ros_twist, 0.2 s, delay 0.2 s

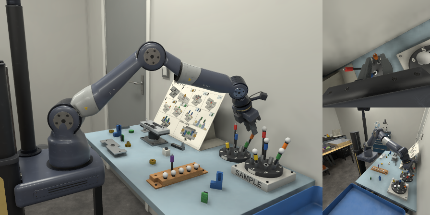R 733 -261 130, 54 4 -84, -17 -97 -16, 26. Base. Camera -155 -959 480, 52 82 -24, 85 -53 2

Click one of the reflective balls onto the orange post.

twist: {linear: {x: -0.217, y: 0.001, z: -0.025}, angular: {x: -0.10, y: -0.14, z: 0.30}}
gripper: {position: 0.026}
cmd_vel: {linear: {x: 0.000, y: 0.000}, angular: {z: 0.00}}
